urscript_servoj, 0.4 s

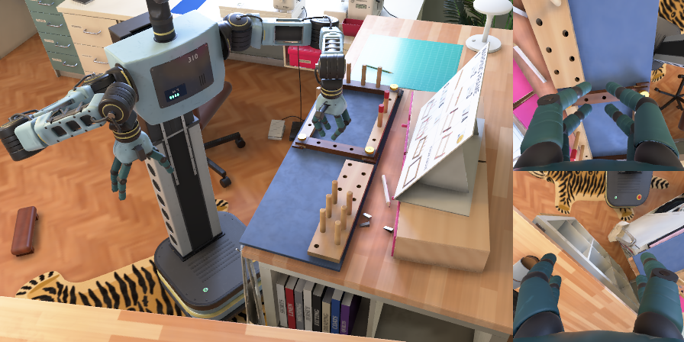R joints 115 69 -87 111 109 -111 -44, 401 -301 1218, 0 0 -100, 0 100 0, 112, tips 19 -66 131, 19 66 131, -19 66 131, -19 -66 131. L joints 74 60 -66 107 -95 102 -114, 462 268 1074, 0 0 -100, -94 -35 0, 19, tips 19 17 131, 19 -17 131, -19 -17 131, -19 17 131. Torso joints 768. Base. Camera 1310 -572 2049, -61 40 -69, 62 78 -9
servoj([2.0068, 1.2016, -1.5139, 1.9317, 1.8958, -1.9427, -0.7748]) # right
rq_move(0) # right
set_thumb([0.019, -0.066, 0.131]) # right
set_index([0.019, 0.066, 0.131]) # right
set_middle([-0.019, 0.066, 0.131]) # right
set_ring([-0.019, -0.066, 0.131]) # right
servoj([1.2920, 1.0394, -1.1448, 1.8625, -1.6551, 1.7808, -1.9977]) # left
rq_move(213) # left
set_thumb([0.019, 0.017, 0.131]) # left
set_index([0.019, -0.017, 0.131]) # left
set_middle([-0.019, -0.017, 0.131]) # left
set_ring([-0.019, 0.017, 0.131]) # left
set_torso([0.768])
set_base([0.000, 0.000, 0.0000])

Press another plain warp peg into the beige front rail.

servoj([2.0069, 1.2033, -1.5136, 1.9324, 1.8974, -1.9428, -0.7749]) # right
servoj([1.3905, 0.6323, -1.2135, 1.3921, -1.7700, 1.7736, -2.2829]) # left
rq_move(205) # left
set_thumb([0.019, 0.020, 0.131]) # left
set_index([0.019, -0.019, 0.131]) # left
set_middle([-0.019, -0.020, 0.131]) # left
set_ring([-0.019, 0.020, 0.131]) # left
set_base([0.000, 0.000, 0.0001])
